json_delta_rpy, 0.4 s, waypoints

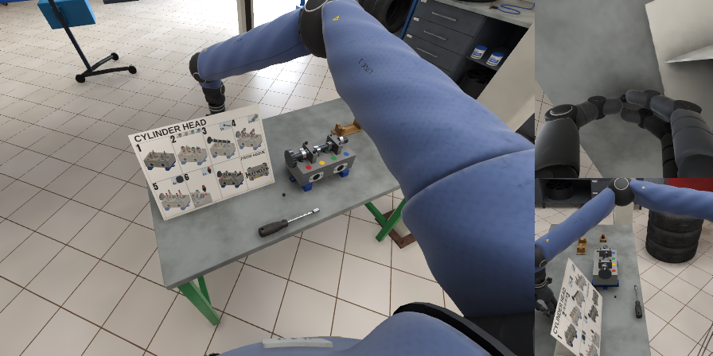R 943 3 848, 0 0 -100, -98 19 0, 0, tips 0 -13 158, 15 12 160, -15 6 159. Base. Head -12 49. Camera 136 -18 1540, 64 -14 -76, -21 -98 0

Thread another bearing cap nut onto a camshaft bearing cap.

{"arm": {"position": {"x": 17.5, "y": -86.8, "z": 54.1}, "rotation": {"roll": 0.2, "pitch": -0.3, "yaw": 18.5}, "thumb": {"thumb_x": 0.0, "thumb_y": 4.9, "thumb_z": -2.0}, "index": {"index_x": 0.0, "index_y": -6.8, "index_z": -2.7}, "middle": {"middle_x": 0.0, "middle_y": -1.4, "middle_z": -0.1}}, "base": {"forward": -0.1, "left": 0.1, "turn_left": 0.0}}
